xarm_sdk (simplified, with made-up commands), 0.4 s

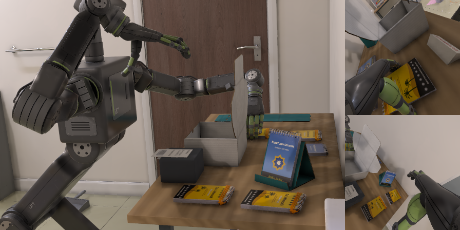R 321 -267 365, 19 9 -98, 88 43 20, 96, tips 15 -36 106, 21 130 107, 4 130 108, -13 131 104, -30 124 84. L 471 369 11, -1 0 -100, -4 100 0, 96, tips 15 18 120, 21 -111 121, 4 -112 122, -13 -113 119, -28 -110 98. Base. Camera 716 -1463 539, -28 93 -23, 96 27 -7
right.set_servo_cartesian([321.4, -267.2, 365.3, 168.2, 0.3, 116.1])
right.set_gripper_position(850)
right.move_thumb(15.2, -36.4, 105.6)
right.move_index(21.1, 129.6, 107.2)
right.move_middle(3.8, 130.5, 108.2)
right.move_ring(-12.7, 130.8, 104.4)
right.move_little(-30.4, 124.2, 84.5)
left.set_servo_cartesian([471.0, 368.9, 11.2, -179.9, -0.5, -177.6])
left.set_gripper_position(850)
left.move_thumb(15.1, 18.2, 120.2)
left.move_index(21.0, -111.5, 121.4)
left.move_middle(4.0, -112.2, 122.1)
left.move_ring(-12.5, -112.7, 118.8)
left.move_little(-28.0, -109.8, 98.3)
base.move(0.0, 0.0, 0.0)

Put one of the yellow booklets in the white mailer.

right.set_servo_cartesian([321.6, -267.1, 365.3, 168.2, 0.3, 116.1])
right.move_middle(3.8, 130.6, 108.1)
right.move_ring(-12.6, 130.8, 104.4)
right.move_little(-30.3, 125.0, 84.2)
left.set_servo_cartesian([470.7, 368.3, 13.1, -180.3, -0.5, -177.6])
left.move_thumb(15.2, 18.3, 120.2)
left.move_index(20.9, -111.6, 121.6)
left.move_middle(3.9, -111.6, 122.0)
left.move_little(-28.1, -110.4, 98.5)
